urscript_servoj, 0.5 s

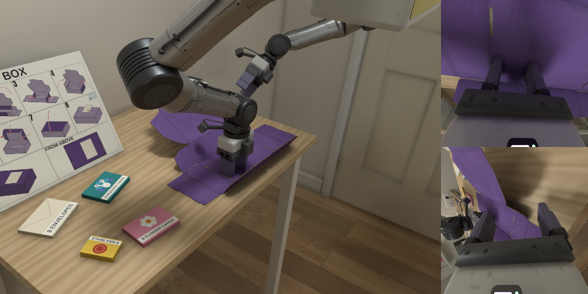R joints 22 48 -62 101 76 -33 16, 408 -163 918, 22 69 -69, 28 -73 -63, 80. L joints 44 29 -112 103 34 -65 95, 255 104 814, 0 0 -100, -3 -100 0, 45. Torso joints 706. Base. Camera -238 873 1408, 50 -71 -51, -80 -60 5
servoj([0.3868, 0.8453, -1.0829, 1.7644, 1.3208, -0.5673, 0.2869]) # right
rq_move(39) # right
servoj([0.7667, 0.4979, -1.9614, 1.7950, 0.5981, -1.1286, 1.6614]) # left
rq_move(134) # left
set_torso([0.706])
set_base([0.000, 0.000, 0.0000])

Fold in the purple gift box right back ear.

servoj([0.5250, 0.6743, -1.1918, 1.6175, 0.9204, -1.1041, 0.8743]) # right
rq_move(24) # right
servoj([0.7620, 0.4948, -1.9639, 1.7826, 0.5967, -1.1184, 1.6563]) # left
set_base([0.000, 0.000, 0.0001])
